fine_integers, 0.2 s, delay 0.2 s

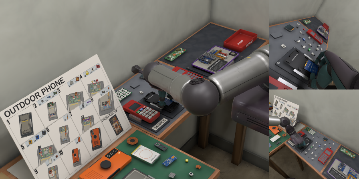R 451 59 25, 0 0 -100, 2 -100 0, 21, tips 16 22 107, 17 70 108, 6 45 62, -10 43 56, -22 42 51. Base. Camera -335 1189 1071, 52 -62 -58, -78 -63 -2
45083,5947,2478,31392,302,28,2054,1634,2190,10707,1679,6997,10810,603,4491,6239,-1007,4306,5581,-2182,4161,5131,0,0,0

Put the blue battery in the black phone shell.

44800,5925,2036,31194,121,1072,541,1715,2817,10476,1794,6243,10531,604,4493,6230,-1039,4252,5593,-2140,4160,5135,-22,-15,0
